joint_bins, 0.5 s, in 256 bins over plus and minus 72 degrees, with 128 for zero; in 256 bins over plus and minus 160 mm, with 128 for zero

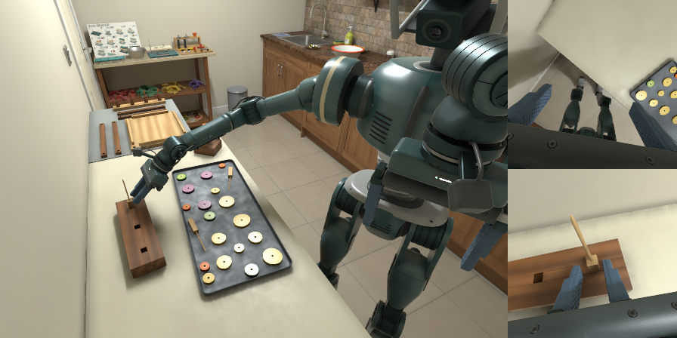R joints -9 64 7 75 -125 34 13, 468 -671 77, 68 -30 -67, -40 -91 0, 30. L joints 122 21 -100 80 -61 97 -122, 474 81 403, 0 0 -100, 0 -100 0, 110. Torso joints 495. Base. Camera 807 68 690, -65 -49 -57, -60 80 0

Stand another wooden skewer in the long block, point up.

110 143 137 138 166 142 96 69 128 128 128 128 128 128 128 255 128 128 128 128
